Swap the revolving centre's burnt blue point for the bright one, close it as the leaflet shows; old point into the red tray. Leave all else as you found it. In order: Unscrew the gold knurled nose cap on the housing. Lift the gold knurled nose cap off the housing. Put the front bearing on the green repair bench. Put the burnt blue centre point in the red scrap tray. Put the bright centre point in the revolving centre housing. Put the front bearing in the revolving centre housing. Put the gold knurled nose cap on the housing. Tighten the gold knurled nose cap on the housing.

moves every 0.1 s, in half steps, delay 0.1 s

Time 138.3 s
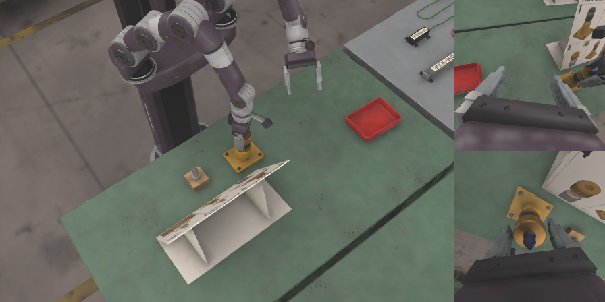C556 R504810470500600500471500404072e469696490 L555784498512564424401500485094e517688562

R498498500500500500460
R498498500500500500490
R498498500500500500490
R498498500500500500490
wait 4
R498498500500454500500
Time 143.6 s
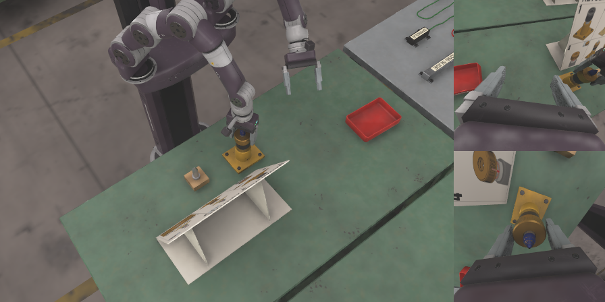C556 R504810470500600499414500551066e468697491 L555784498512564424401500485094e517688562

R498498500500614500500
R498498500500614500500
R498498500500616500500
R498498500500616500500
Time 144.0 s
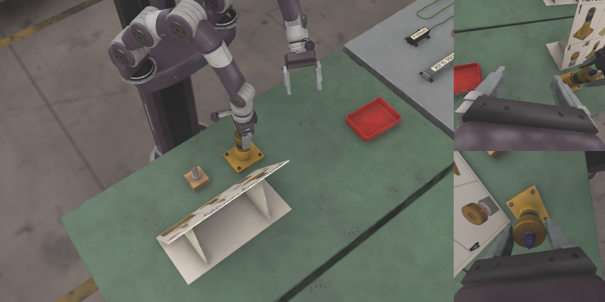C556 R504810470500600500479500598066e468697490 L555784498512564424401500485094e517688562

R499498502500614498500
R498498500500614498500
R498498500500614500500
R498498500500616500500
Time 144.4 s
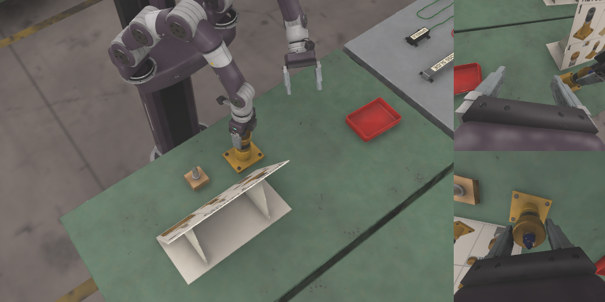C556 R504810470500600500558500581066e468697490 L555784498512564424401500485094e517688562

R498498500500616500500
R498498500500614500500
R496498501500614500500
R497500503498614500500
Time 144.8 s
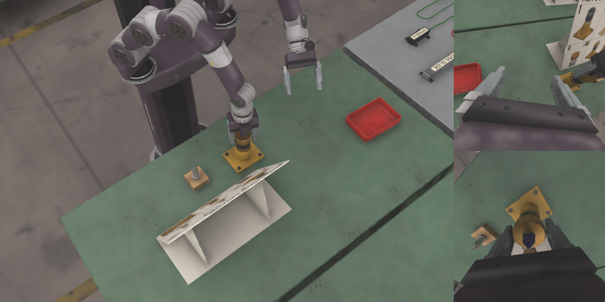C556 R504810470500600500599500511066e468697490 L555784498512564424401500485094e517688562

R496500501498614500500
R498498500500614498500
R498498500500616498500
R498498500500614498500
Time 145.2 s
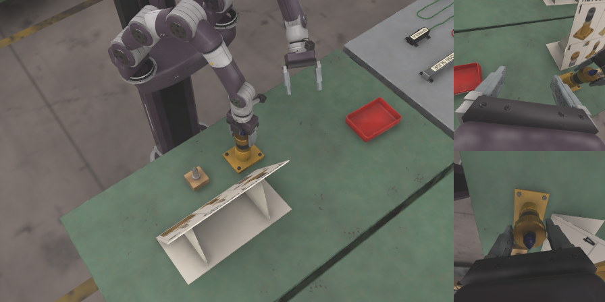C556 R504810470500600500575500434066e467697491 L555784498512564424401500485094e517688562

R498498500500614500500
R498498500500616500500
R498498500498614500500
R498498500498590500500
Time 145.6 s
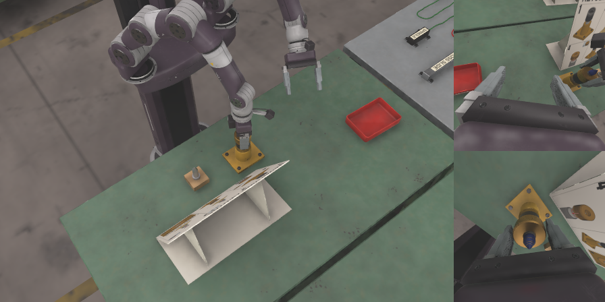C556 R504810470500600500501500400066e467697490 L555784498512564424401500485094e517688562

R499498502500546500500
hold
hold
R498500500500498498460
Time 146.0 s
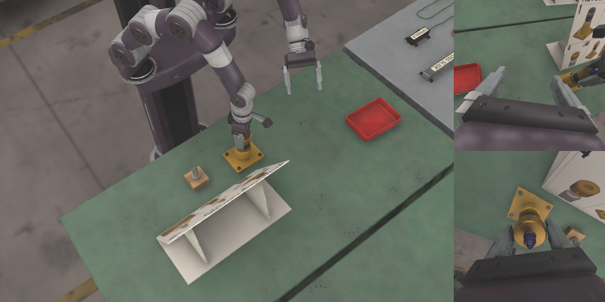C556 R504810470500600500471500404066e467697491 L555784498512564424401500485094e517688562

R498500500500500498460
R496498501500500500460
R496498501500500500490
R496498501500474500490
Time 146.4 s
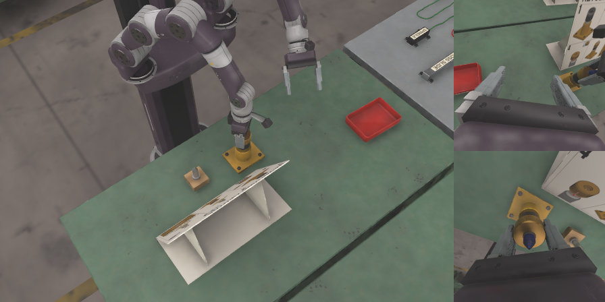C556 R504810470500600500471500404058e467697491 L555784498512564424401500485094e517688562

R496498501500430500490
R496498501500398500500
R496498501500388500500
R498498500500386500500
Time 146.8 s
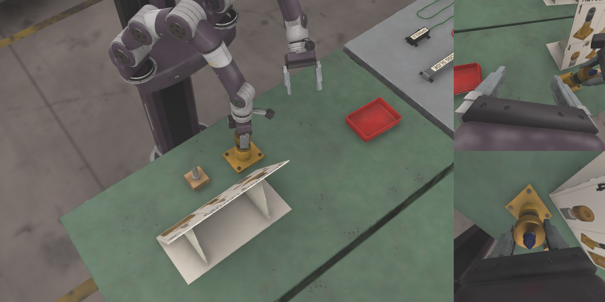C556 R504810470500600500523500403058e467697491 L555784498512564424401500485094e517688562

R498498500500384500500
R498498500500384500500
R498498500500384500500
R496498501500386502500
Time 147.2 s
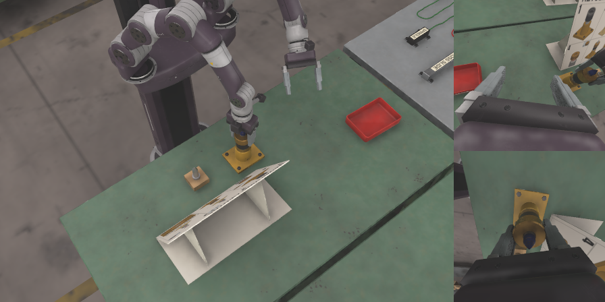C556 R504810470500600500588499452058e467697491 L555784498512564424401500485094e517688562

R498498500500384502500
R498498500500386502500
R498498500500386502500
R498498500500386502500
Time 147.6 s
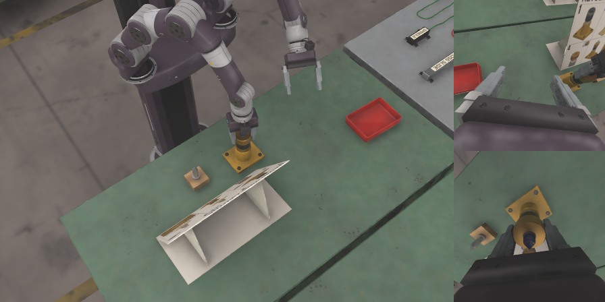C556 R504810470501600500594499533058e467697491 L555784498512564424401500485094e517688562

R498498500500386502500
R498498500500384502500
R498498500500386502500
R498498500500386500500
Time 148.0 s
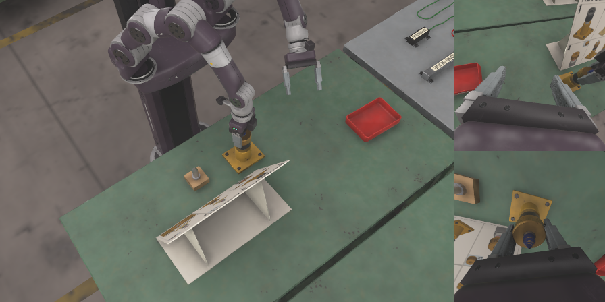C556 R504810470500600500539500592058e467697491 L555784498512564424401500485094e517688562

R498498500500386500500
R498498500500384500500
R498498500500384500500
R499498502500386500500
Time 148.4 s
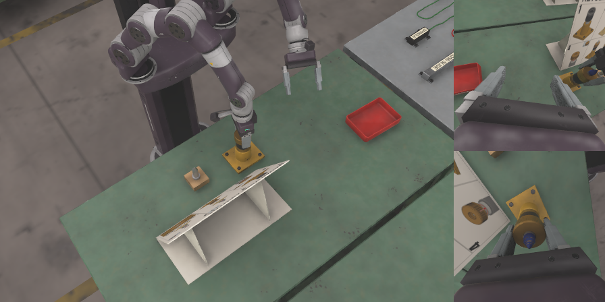C556 R504810470500600500459500591058e467697491 L555784498512564424401500485094e517688562

R499498502500384500500
R499498502500386500500
R499498502500386500500
R499498502500386500500
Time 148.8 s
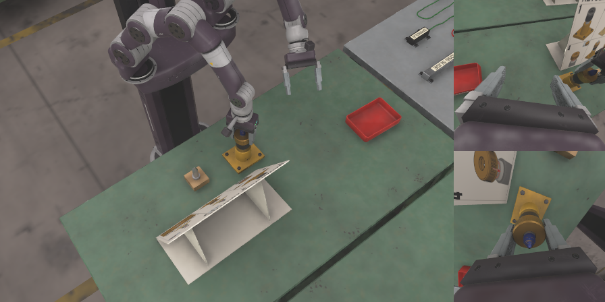C556 R504809470500600500405500531058e467697491 L555784498512564424401500485094e517688562

R499498502500384500500
R499498502500384500500
R499498502500386500500
R499498502500410500500
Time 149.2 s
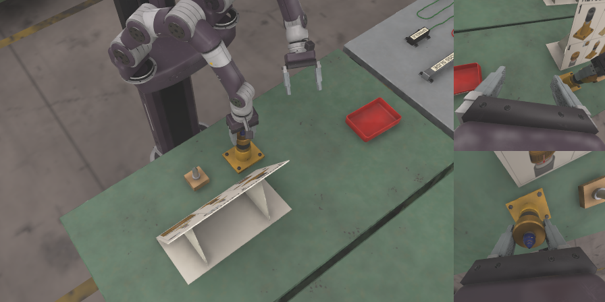C556 R504809470500600500413500450058e467697491 L555784498512564424401500485094e517688562

R497498503500452500500
Re511496495
Re511496493
hold
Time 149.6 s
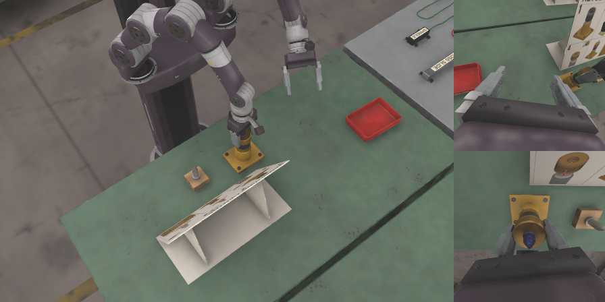C556 R504809470500600500433500426058e467697491 L555784498512564424401500485094e517688562

R497498503500502500510
R497498503500502500508
hold
R498498500
R498500499500526500500
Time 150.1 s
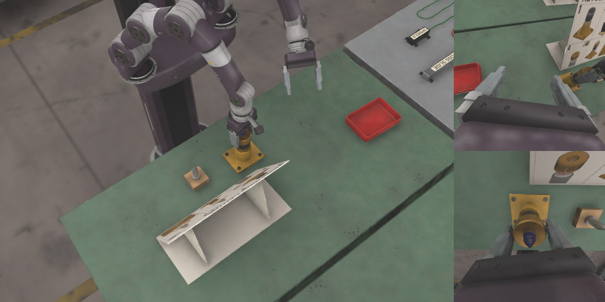C556 R504809470500600500433500426066e467697491 L555784498512564424401500485094e517688562

R498500499500570500500
R498498500500602500500
R498498500500614500500
R498498500500614500500
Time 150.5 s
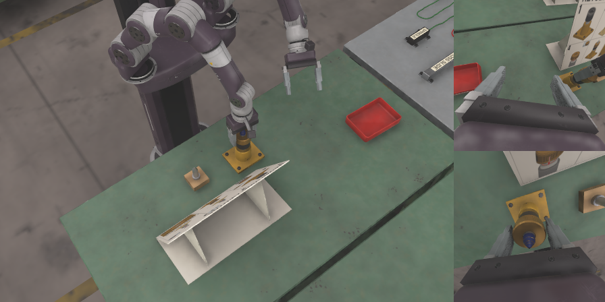C556 R504809470500600500408500460066e467697491 L555784498512564424401500485094e517688562

R498498500500614500500
R498498500498616500500
R498498500498616500500
R499498502500616500500
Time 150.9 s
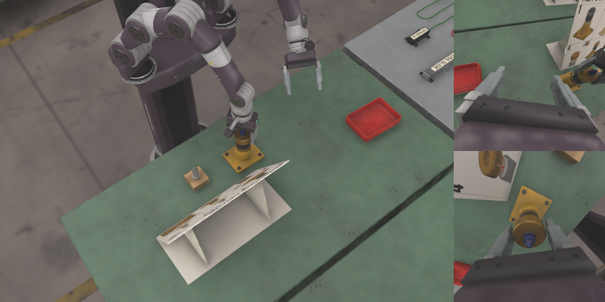C556 R504809470500600500409500541066e467697491 L555784498512564424401500485094e517688562

R499498502500614498500
R498500500500614500500
R498498500500616500500
R498498500500616500500
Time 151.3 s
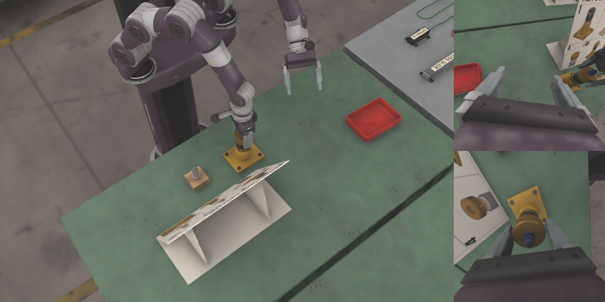C556 R504809470500600500469500595066e467697491 L555784498512564424401500485094e517688562

R498498500500614500500
R498498500500614500500
R496498501500614498500
R496498501498614499500
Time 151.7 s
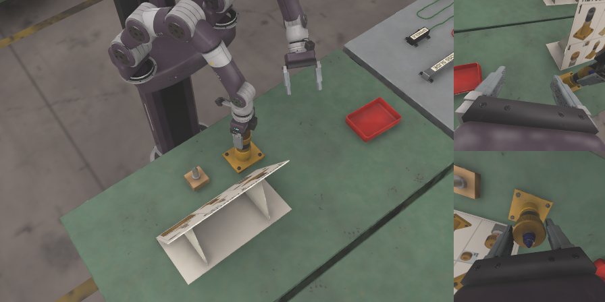C556 R504809470500600500550500587066e467698491 L555784498512564424401500485094e517688562

R498500500500616500500
R498498500500616500500
R498498500500616500500
R498498500500614498500
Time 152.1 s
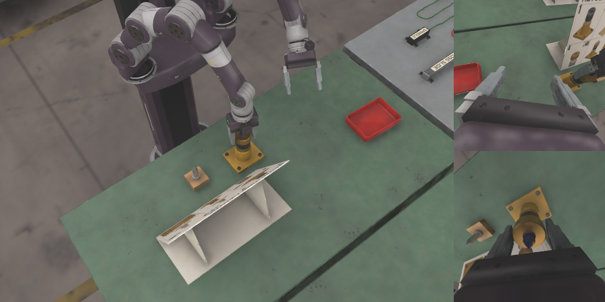C556 R504809470500600500598500521066e466698491 L555784498512564424401500485094e517688562

R498500500500614498500
R496498501500614500500
R499498502500614500500
R498498500498614500500
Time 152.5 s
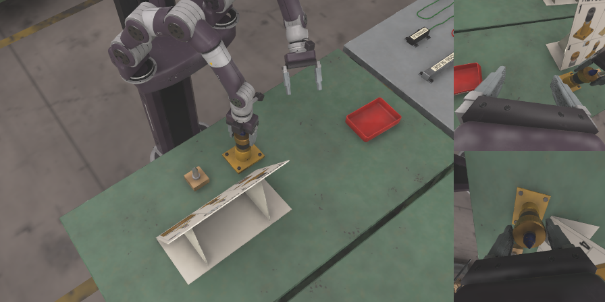C556 R504809470500600500582500442066e466698491 L555784498512564424401500485094e517688562

R498498500498614500500
R498498500500614498500
R498498500500614498500
R498498500500590500500
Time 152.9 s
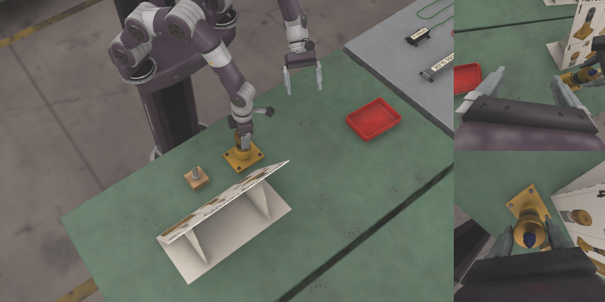C556 R504809470500600500512500401066e466698491 L555784498512564424401500485094e517688562

R498498500500546500500
hold
hold
R499498502498498500460
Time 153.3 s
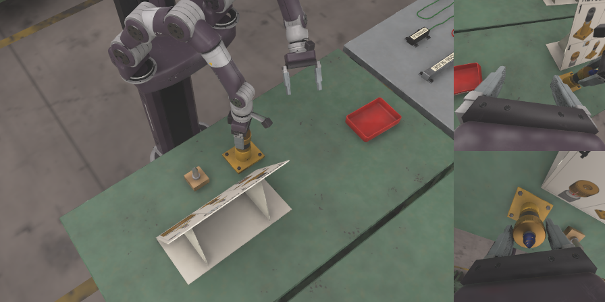C556 R504809470500600500471500404066e466698491 L555784498512564424401500485094e517688562

R499498502498498500460
R498500500500500500490
R498500500500500500490
R498498500500474500490
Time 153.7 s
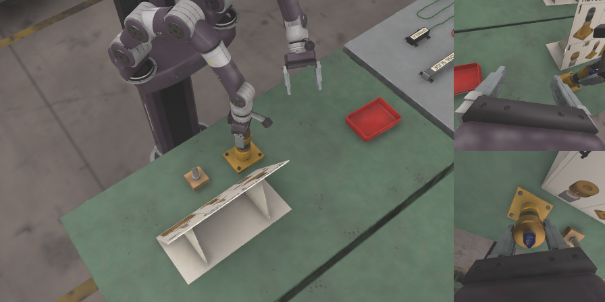C556 R504809470500600500471500404057e466698491 L555784498512564424401500485094e517688562

R498498500500430500500
R498498500500398500500
R498498500500386500500
R499498502500386500500
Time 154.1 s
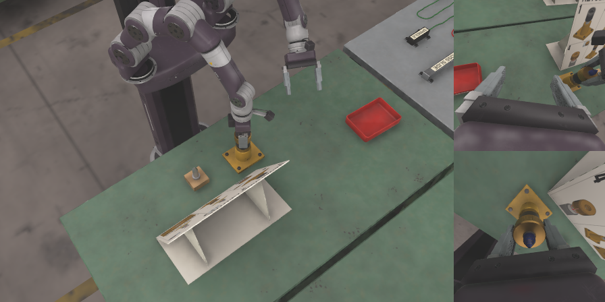C556 R504809470500600500513500401058e466698491 L555784498512564424401500485094e517688562

R499498502500386500500
R499498502500386500500
R499498502500384500500
R499498502500384502500
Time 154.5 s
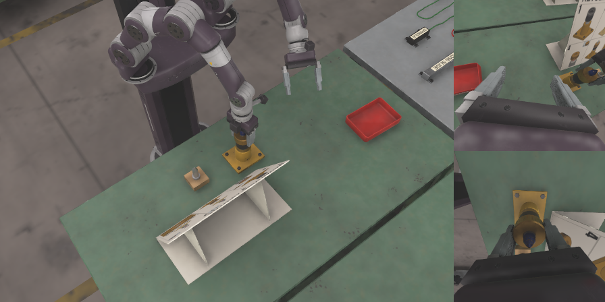C556 R504809470500600500582499443058e466698491 L555784498512564424401500485094e517688562

R499498502500386502500
R498498500500386502500
R498498500500386502500
R498498500500384502500
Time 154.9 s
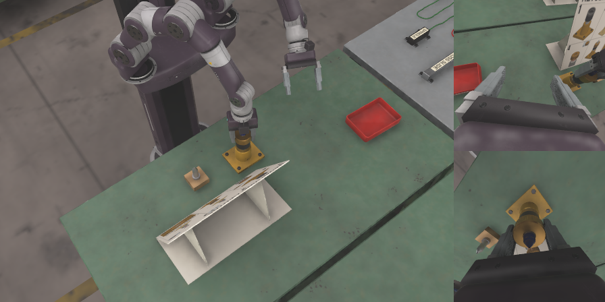C556 R504809470501600500597499522058e466698491 L555784498512564424401500485094e517688562

R498498500500384502500
R498498500500384502500
R498498500500386502500
R498498500499386502500
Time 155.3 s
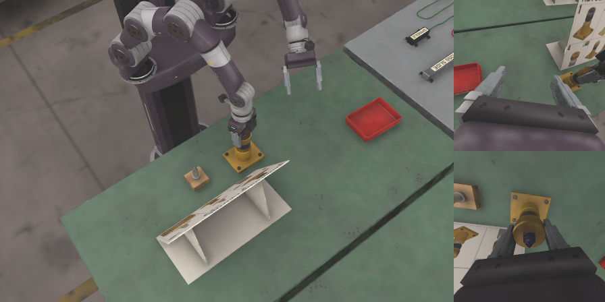C556 R504809470501600500549500587058e466698491 L555784498512564424401500485094e517688562

R498498500500386500500e506496499 Le498500500
R498498500500384500500
R498498500500384500500
R498498500500386500500
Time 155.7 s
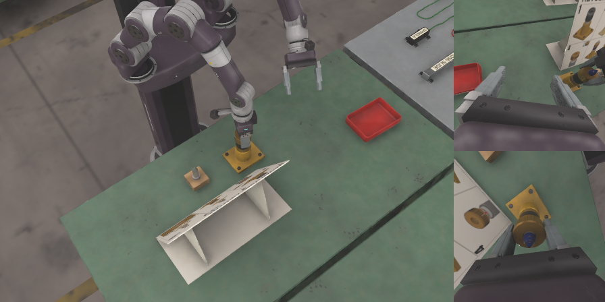C556 R504809470500600500468500595058e466697491 L555784498512564424401500485094e517688562

R498498500500384500500
R498498500500384500500
R498498500500384500500
R498498500500386500500
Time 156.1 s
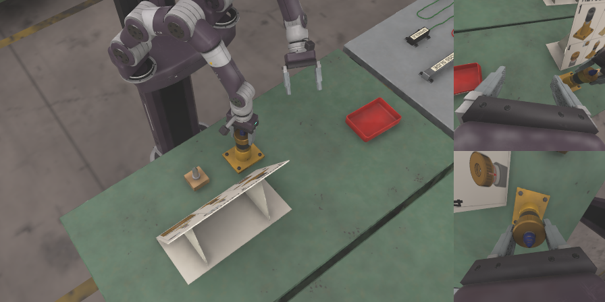C556 R504809470500600500408500540058e466697491 L555784498512564424401500485094e517688562

R498498500500386500500
R498498500500386500500
R498498500500384500500
R498498500500408500500
